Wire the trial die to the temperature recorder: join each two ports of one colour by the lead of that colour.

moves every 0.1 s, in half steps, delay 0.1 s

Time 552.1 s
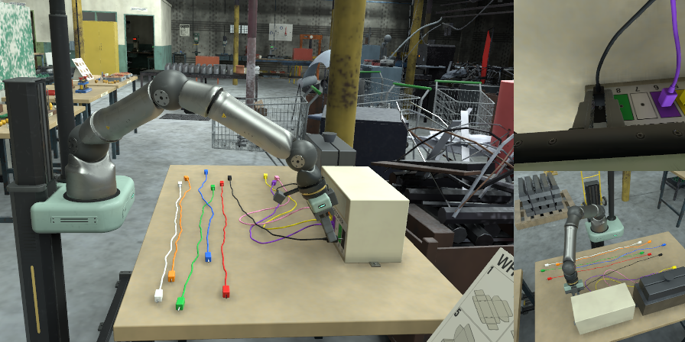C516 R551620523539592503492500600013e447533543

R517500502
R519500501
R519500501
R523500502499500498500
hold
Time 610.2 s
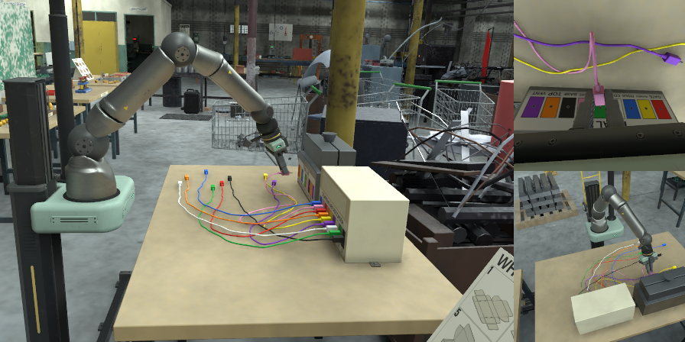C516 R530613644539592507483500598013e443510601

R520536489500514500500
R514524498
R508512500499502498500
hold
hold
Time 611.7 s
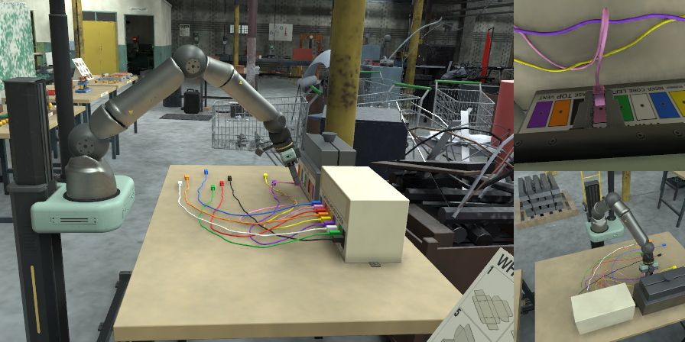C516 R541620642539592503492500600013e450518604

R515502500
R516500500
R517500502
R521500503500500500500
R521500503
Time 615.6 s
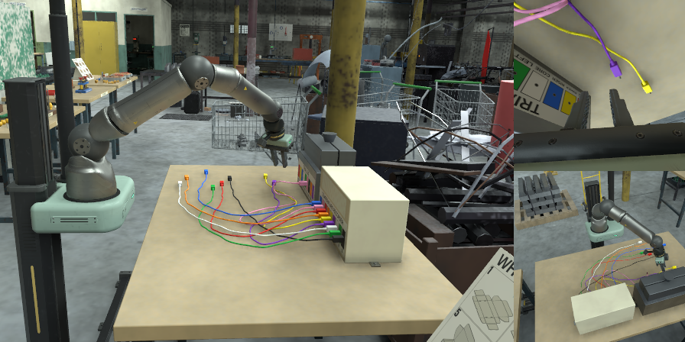C516 R525615675517592535410500544027e459528593

R484526531500478500500
R489520520500490500500
R491512513500496500500
hold
hold
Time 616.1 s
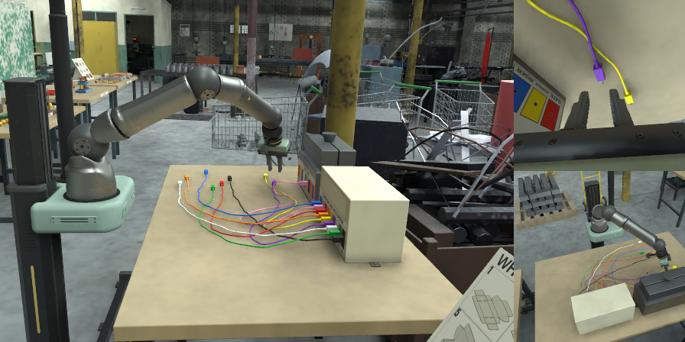C516 R522620681512592537405500530027e461532595

hold
R499504498500498500491
R499512496500494500500
R499522496500488500500
R499530498500484500500
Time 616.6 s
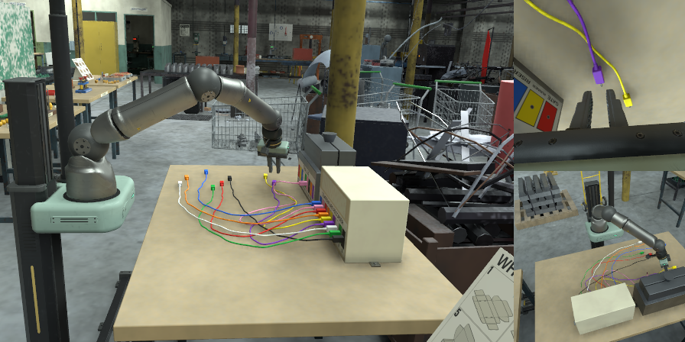C516 R521623680510592537403500526018e462534594

R499534498500488500500
R499534498500492500500
R500528500
R500522500
R500516500
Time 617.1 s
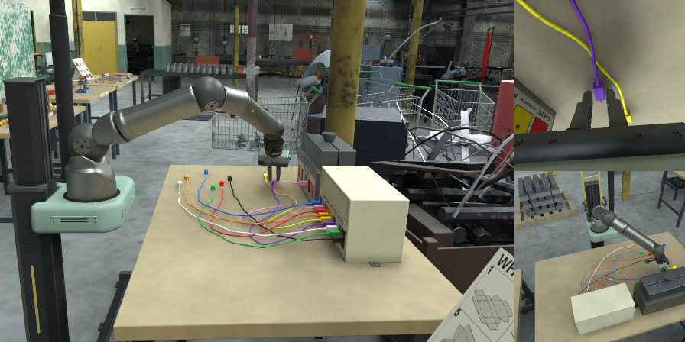C516 R521631680507592538402500519018e465540594

R500510500
hold
hold
R500500500500500500481
hold
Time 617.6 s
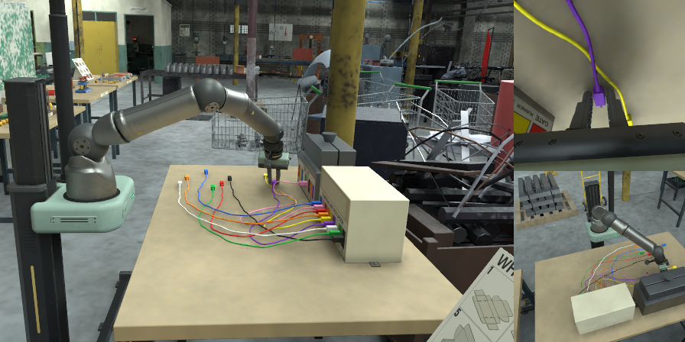C516 R521632680507592538402500519017e465540594

hold
hold
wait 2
R501486498
R500470494
R501448489500510500500
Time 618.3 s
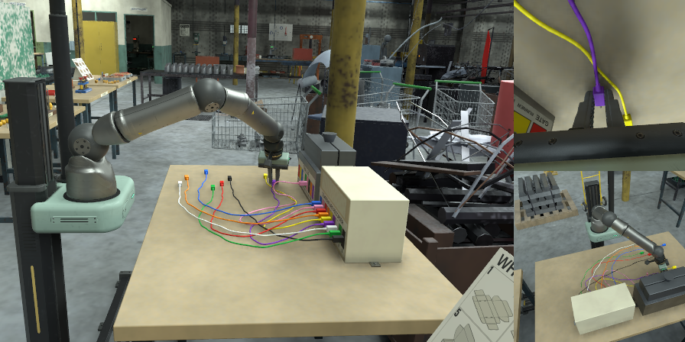C516 R522630680507592538402500519013e464539593

R506434482500522500500e477452483
R511436458500534500500e469442475
R515450432500544500500
R516466419500550500500
R517478415500550500500
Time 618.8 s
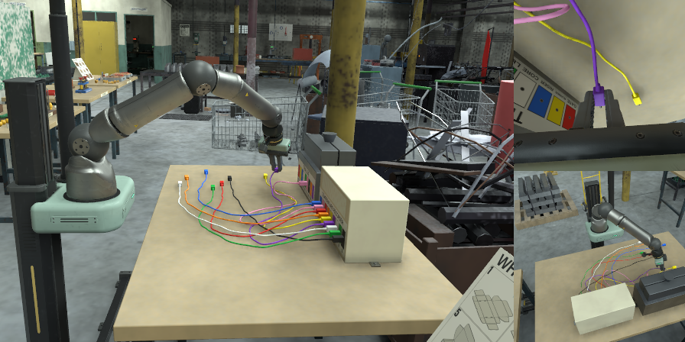C516 R524615668519592534412500547013e455522588

R519486410501550502500
R519490408500550500500
R519494410498550501500
R519496410498550501500
R521500409500550500500
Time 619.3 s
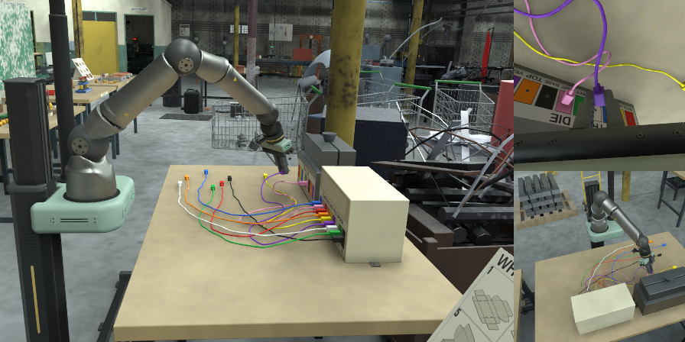C516 R529612643532592522444500583013e445511586

R521502409500548500500
R522506413498548501500
R524510421498544501500e500498506
R526524443500532500500
R529538468500520500500
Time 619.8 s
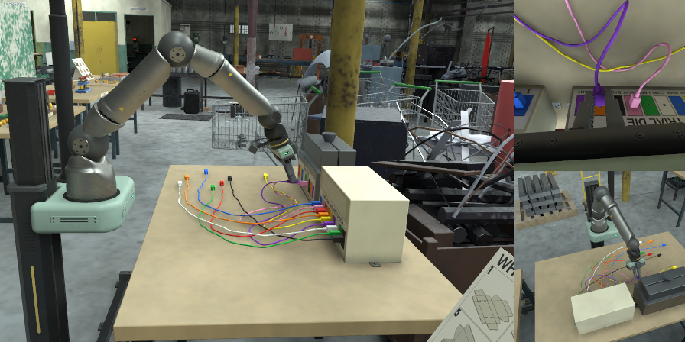C516 R535613620538592506485500599013e444510587

R524536489498510501500
R514524498499504498500
R506512500
hold
hold
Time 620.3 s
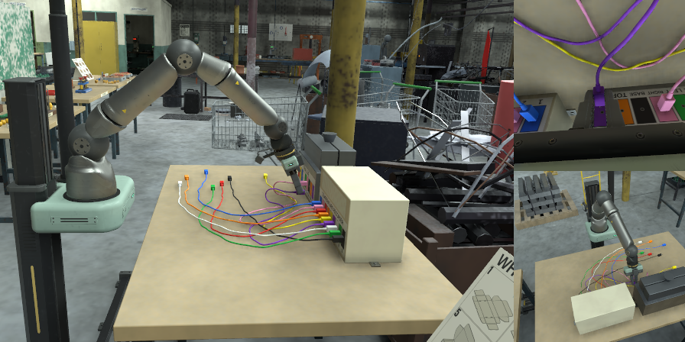C516 R540621617539592503493500600013e448514590

hold
R506498500501498502500
R515498500
R518500499499500502500
R515500502
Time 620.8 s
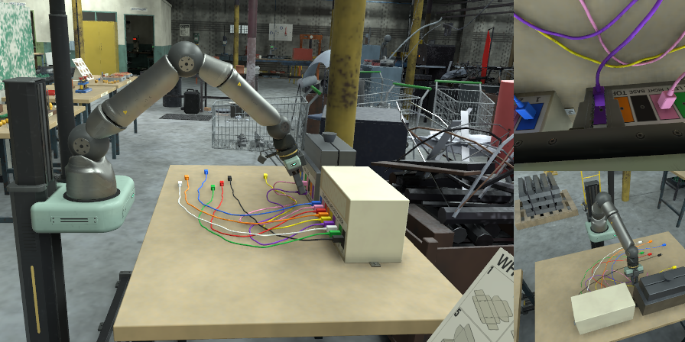C516 R543620617538593503492500600013e450516589

R513500503
R515500502
R517500502
R521500503
R523500502
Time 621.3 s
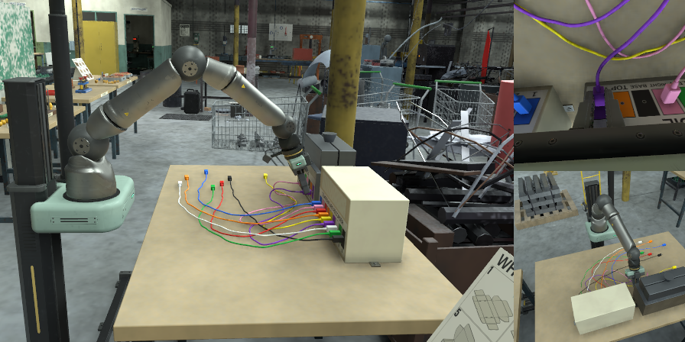C516 R546620617536593503492500600013e452519589

R525500502
R523500502
hold
hold
R506500500
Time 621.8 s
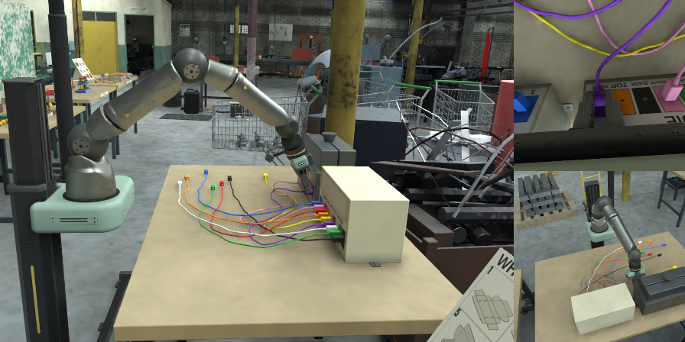C516 R547620618535593502492500600013e453520589

R498500499
R496500499
hold
hold
R496500499500500500510
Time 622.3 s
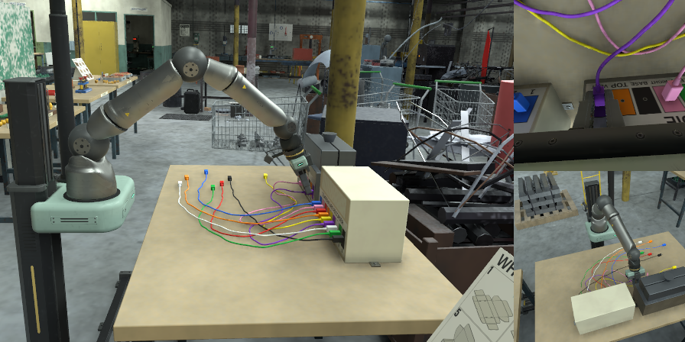C516 R547620618538593503492500600013e452518589

R496500499500500500509
hold
R500500500
R498494501
R496482501
